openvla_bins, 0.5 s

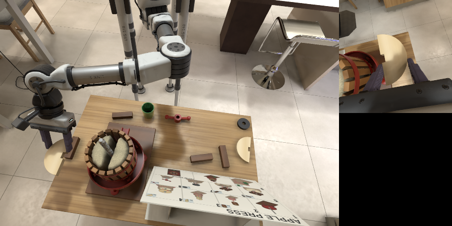R -355 106 575, -11 87 48, -99 -14 3, 56. Base. Camera 1504, 4 -50 -86

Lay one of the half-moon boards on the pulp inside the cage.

195 96 92 129 128 126 107 128 128 128
